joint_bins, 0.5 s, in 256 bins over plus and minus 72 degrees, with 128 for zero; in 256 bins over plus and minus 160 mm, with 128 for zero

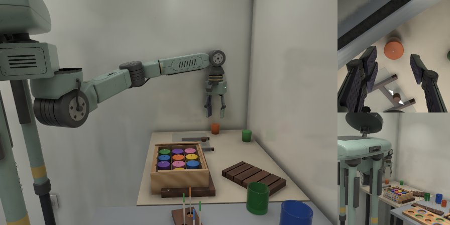R joints -50 99 86 66 83 97 126, 835 185 96, 1 0 -100, 61 -79 1, 51. Torso joints 619. Base. Camera 299 -712 386, 32 91 -26, 94 -34 -4

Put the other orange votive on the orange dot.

127 124 131 131 131 123 127 109 128 128 128 128
